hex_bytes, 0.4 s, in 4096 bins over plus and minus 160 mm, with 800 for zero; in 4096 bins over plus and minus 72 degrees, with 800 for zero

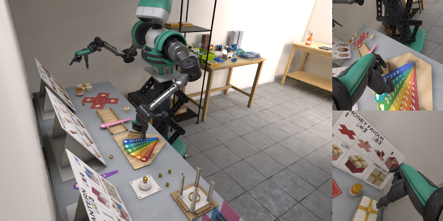R -594 540 1553, -28 95 -12, -84 -30 -45, 72, tips 15 -12 123, 15 106 124, 6 44 75, -10 40 67, -21 39 59. L -83 699 960, -1 100 -2, 26 -2 -97, 19, tips 16 -23 106, 17 -71 108, 7 -43 74, -10 -40 66, -22 -39 59. Base. Camera 747, 3 49 87, 100 -6 0

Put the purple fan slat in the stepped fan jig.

80080080080080080041480080080080080080080080080080080080080080080057961A5BB7827466E9CAA800800800800800800800800800800800800800800800800800800
